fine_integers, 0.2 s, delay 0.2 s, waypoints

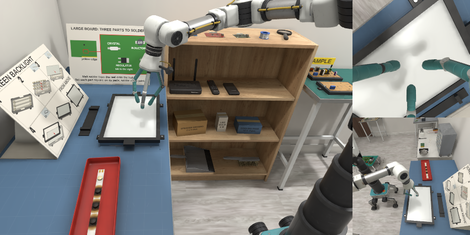R 603 -455 109, 20 4 -98, 95 24 20, 40, tips 0 -26 199, 23 13 199, -23 13 199. Base. Camera 692 382 618, -22 -80 -56, -97 23 5
60267,-45527,10874,18420,23672,2310,3978,0,-2638,19919,2281,1290,19940,-2277,1316,19945,0,0,0

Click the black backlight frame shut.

63740,-45031,11493,17908,25763,-48,3994,0,-2727,19922,2292,1292,19937,-2249,1303,19939,11,1,1
